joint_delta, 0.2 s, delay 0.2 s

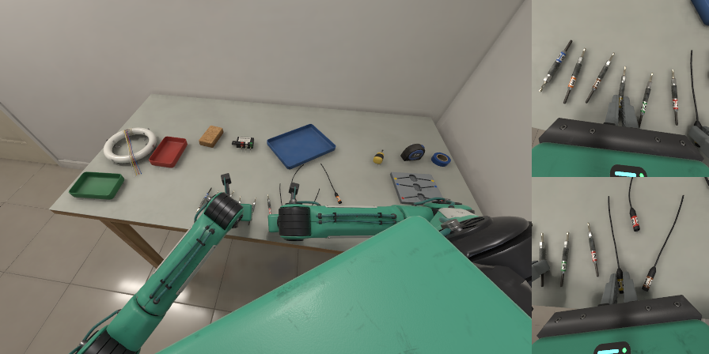R joints 17 48 -57 133 13 -96 -93, 405 -241 815, 42 -18 -89, -39 -92 0, 11. L joints 27 3 -60 100 9 -85 -145, 509 -120 815, 44 -24 -87, -48 -88 0, 7. Torso joints 677. Camera 123 -36 1463, 57 -28 -77, -44 -90 0

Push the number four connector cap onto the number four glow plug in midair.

R514501510521519473497489 L507498504514506483501493
